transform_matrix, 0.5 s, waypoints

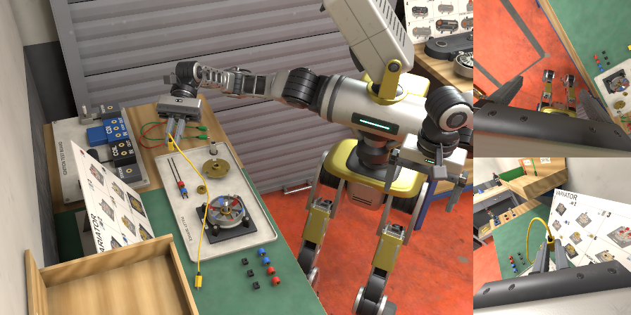R 367 -441 290, 86 27 -42, 29 -96 0, 12. L 373 153 387, 0 0 -100, 0 -100 0, 110. Base. Camera 1165 158 1096, -67 -35 -66, -46 89 0
right matrix: 0.406 0.295 0.865 0.367 0.125 -0.956 0.267 -0.441 0.905 0.000 -0.425 0.290; gripper: 0.012
left matrix: 1.000 0.002 0.001 0.373 0.002 -1.000 -0.001 0.153 0.001 0.001 -1.000 0.387; gripper: 0.110
base: 0.000 0.000 0.000

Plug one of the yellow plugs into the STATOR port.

right matrix: 0.378 -0.032 0.925 0.334 -0.017 -0.999 -0.028 -0.545 0.926 -0.005 -0.378 0.203; gripper: 0.000
left matrix: 1.000 0.002 0.001 0.373 0.002 -1.000 0.000 0.153 0.001 0.000 -1.000 0.387
